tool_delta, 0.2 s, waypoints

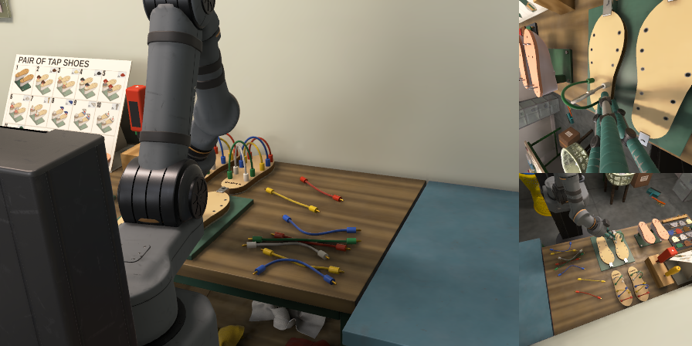R -254 547 1148, -55 77 34, 82 40 42, 13. Base. Camera 598, -2 39 92, 100 6 0

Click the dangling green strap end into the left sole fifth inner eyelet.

R495505510500499500487 B500501500
